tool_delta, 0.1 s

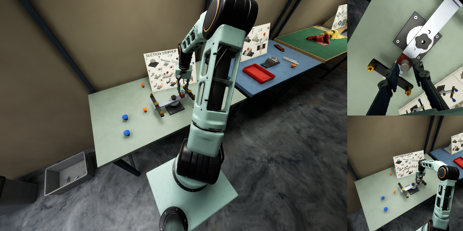R 63 574 621, 1 100 0, -99 1 16, 32. Base. Head -27 55. Camera 719, 0 82 57, 100 0 0

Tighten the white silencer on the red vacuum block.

R500500501500500501500 B500500500 E500500
